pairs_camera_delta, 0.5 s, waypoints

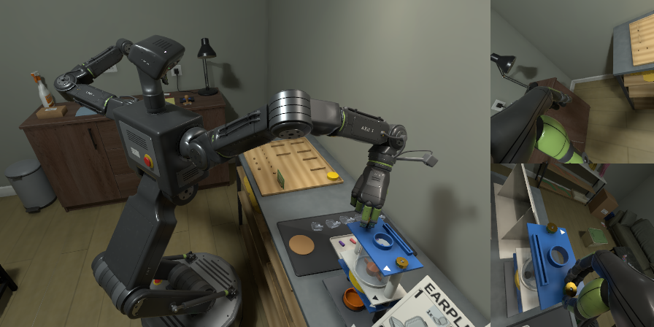R 328 148 747, 1 82 57, -51 49 -71, 17, tips 14 30 124, 24 62 125, 7 64 126, -10 43 56, -22 42 51. L -445 -393 1408, 3 84 55, -67 42 -61, 96, tips 15 12 123, 21 -106 124, 4 -106 125, -13 -107 122, -28 -104 102. Base. Camera 815, -3 -84 -55

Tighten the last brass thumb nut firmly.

R: position x=-1 y=+0 z=+0 rotation rx=-0.2 ry=-2.8 rz=-1.9 grip=+5 thumb thumb_x=+0 thumb_y=-4 thumb_z=+0 index index_x=+0 index_y=+4 index_z=+0 middle middle_x=+0 middle_y=+3 middle_z=+0 ring ring_x=-1 ring_y=+0 ring_z=+0 little little_x=+0 little_y=+0 little_z=+0 | L: position x=-1 y=+0 z=+1 rotation rx=-0.1 ry=+0.0 rz=+0.0 | base forward=+0 left=+1 turn_left=+0.0
